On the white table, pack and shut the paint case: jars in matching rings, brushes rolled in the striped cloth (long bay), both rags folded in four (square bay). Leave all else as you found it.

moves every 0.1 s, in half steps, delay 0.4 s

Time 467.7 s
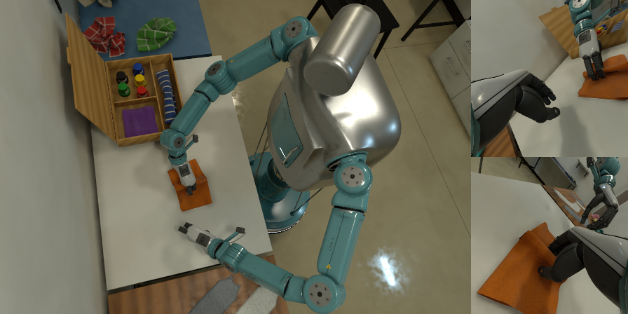C567 R492813349501600497540497409014t516534622i521560623m504566624e517749428 L498796301475593528588534467016t515469624i521438625m504438625e585722252

Rt500506498i500495499m500496499
Rt500508498i500494499m500495500
R499508502
Ri500494498m500496499
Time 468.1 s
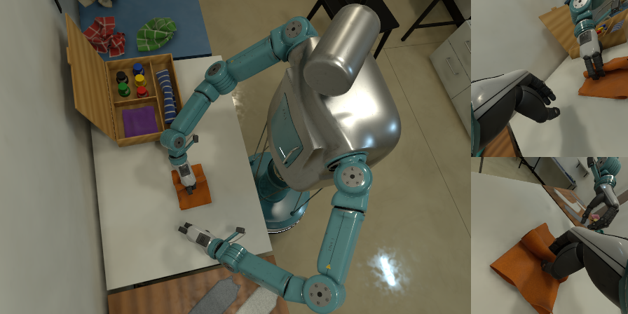C567 R492813348501600497541497409005t517539621i521556623m504563623e517750428 L498796301475593528588534467016t515469624i521438625m504438625e585722252

Rt500510497i499492498m500495499
hold
Rm500495499
R499508504t500511496i500491497m500495498
Rt500512496
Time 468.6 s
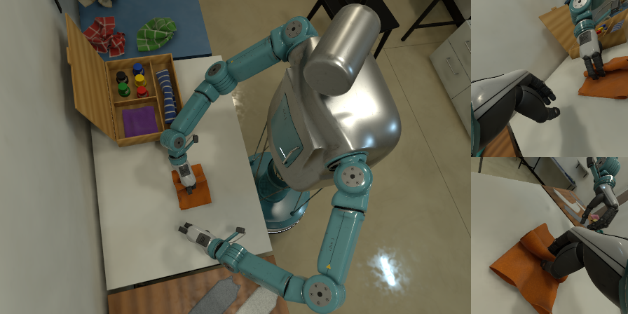C567 R492813348501600496541496409003t517540621i521556623m504560624e517750428 L498796301475593528588534467016t515469624i521438625m504438625e585722252

hold
Rm500495499
R501508503i499490497
hold
Rt500513495i499490496
R499508504i500489496m501495498
hold
R499506504
R500500504t500514495
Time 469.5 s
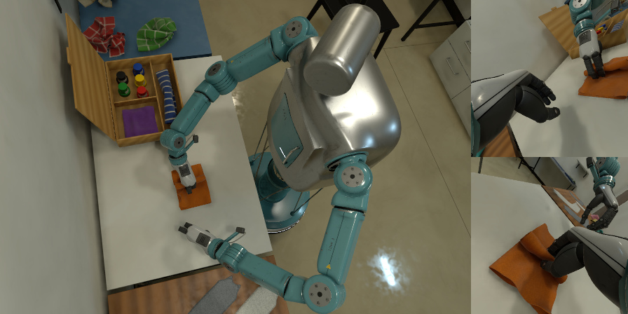C567 R492813348501600496541496409002t517539622i521555625m505557625e517750428 L498796301475593528588534467016t515469624i521438625m504438625e585722252

R500492504m500495498
R499482502502502501500
R498474499t500515495m500495498
R500470500502500501500
R501470498503500499500i498488495
R500470500503500499500t500515494m500495498
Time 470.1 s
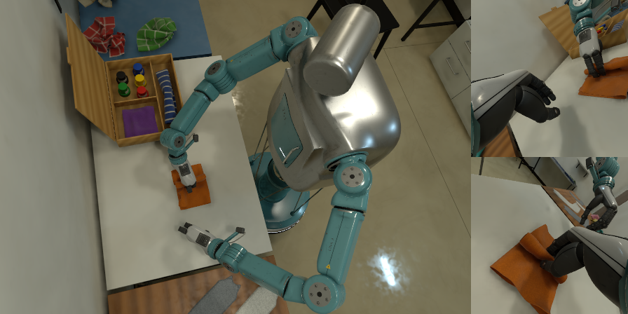C567 R492810349501600497540497408001t518539623i522555625m505556624e516749429 L498796301475593528588534467016t515469624i521438625m504438625e585722252

R498468499502500501500
R497470501502500501500
R499470502
R498470499502502501500
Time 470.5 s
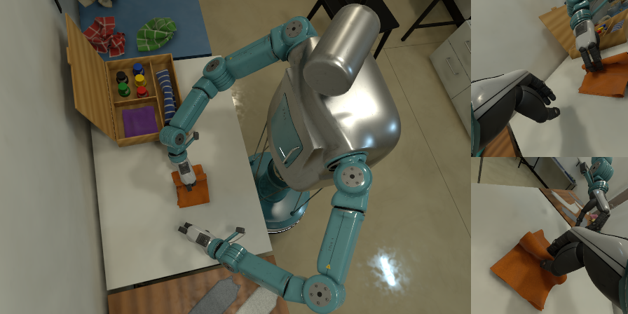C567 R492804349501600499540499408001t517540623i521556625m505555624e514747430 L498796301475593528588534467016t515469624i521438625m504438625e585722252

R498470499502506501500
R497470501500506500500
R497470501500506500500
R497470501500506500500
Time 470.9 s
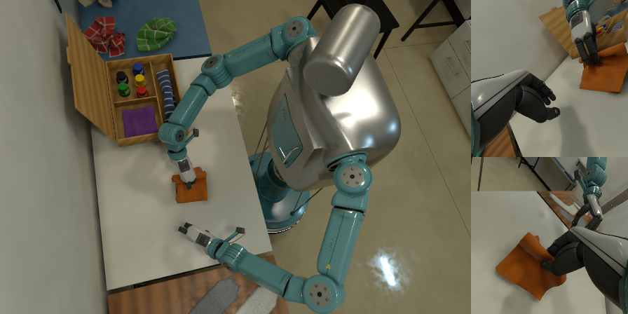C567 R492798349500600500539500408001t517540623i521556625m505555624e513745432 L498796301475593528588534467016t515469624i521438625m504438625e585722252

R497470501500506500500
R497470503500506500500
R497472503501506498500
R497472503501506498500
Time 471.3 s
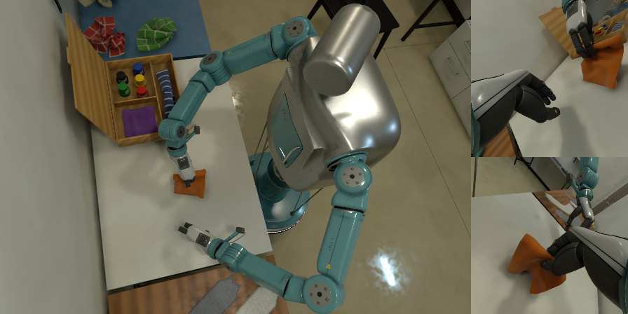C567 R491792349500600500535500406001t517540623i521556625m505555624e511743434 L498796301475593528588534467016t515469624i521438625m504438625e585722252

R497472501500506500500
R497474501
R497482501500504500500
hold
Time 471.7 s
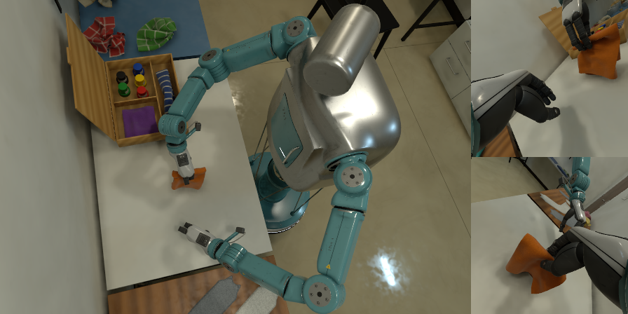C567 R490785350501600501530500405001t517540623i521556625m505555624e510741435 L498796301475593528588534467016t515469624i521438625m504438625e585722252

R500498500
hold
hold
hold
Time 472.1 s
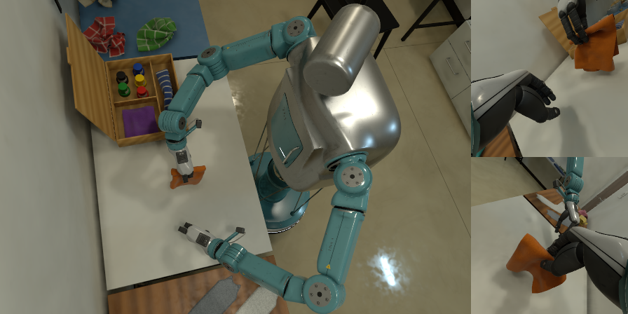C567 R490782350500600501528500404001t517540623i521556625m505555624e509740436 L498796301475593528588534467016t515469624i521438625m504438625e585722252

hold
hold
hold
hold
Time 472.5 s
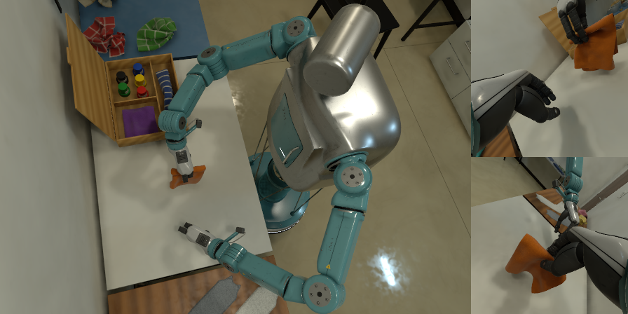C567 R490782350500600501528500404001t517540623i521556625m505555624e509740436 L498796301475593528588534467016t515469624i521438625m504438625e585722252

hold
hold
hold
hold
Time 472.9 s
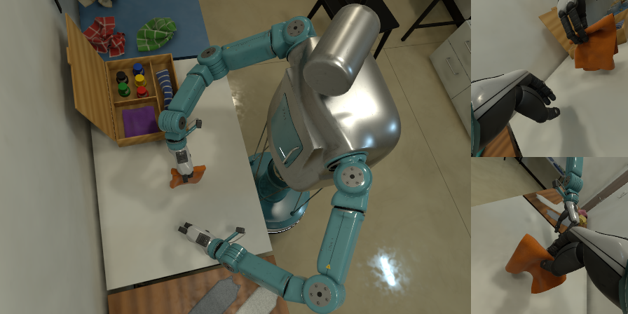C567 R490782350500600501528500404001t517540623i521556625m505555624e509740436 L498796301475593528588534467016t515469624i521438625m504438625e585722252

hold
hold
hold
hold
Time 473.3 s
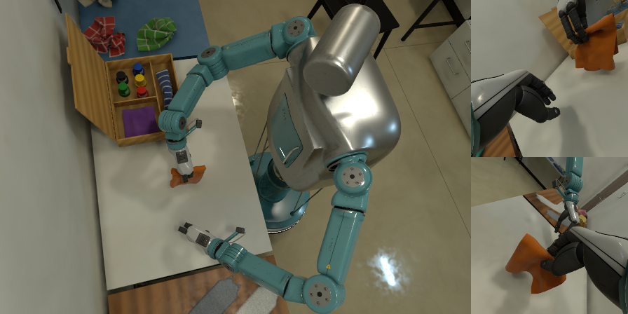C567 R490782350500600501528500404001t517540623i521556625m505555624e509740436 L498796301475593528588534467016t515469624i521438625m504438625e585722252

hold
hold
hold
hold
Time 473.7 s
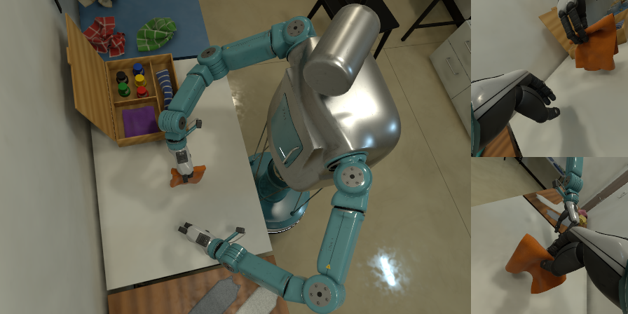C567 R490782350500600501528500404001t517540623i521556625m505555624e509740436 L498796301475593528588534467016t515469624i521438625m504438625e585722252

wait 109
R497492507500506500500
R491484518500514500500e496492528
R487476527498522499500
R483472532500526500500
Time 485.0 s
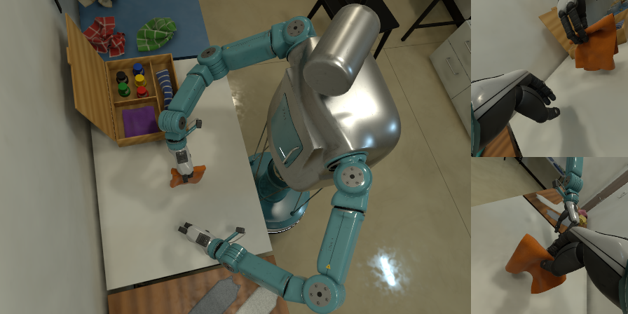C567 R490782350500600501528500404001t517540623i521556625m505555624e509740436 L498796301475593528588534467016t515469624i521438625m504438625e585722252

R483468534500528500500
R483468534500528500500
R482470536500528500500
R481472538500526500500
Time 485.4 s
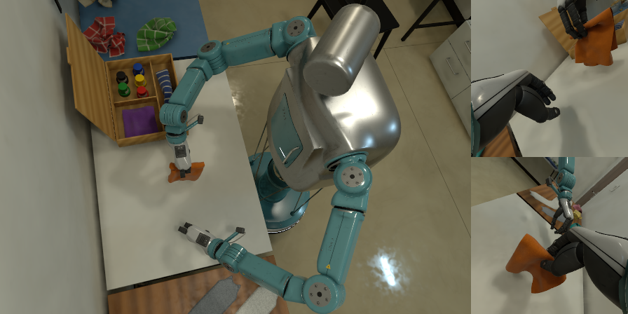C567 R487777356500600500512500401001t517540623i521556625m505555624e508739443 L498796301475593528588534467016t515469624i521438625m504438625e585722252

R480476540500526500500
R480482541500528500500
R483488538501528498500
R484490535501528498500
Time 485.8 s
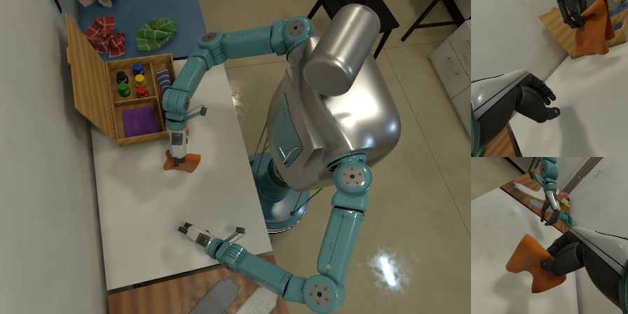C567 R483770363500600500492500400001t516540623i521556625m505555624e508737451 L498796301475593528588534467016t515469624i521438625m504438625e585722252

R483494534503528499500
R482496536503526497500
R482498536501526496500
R481498538501528498500
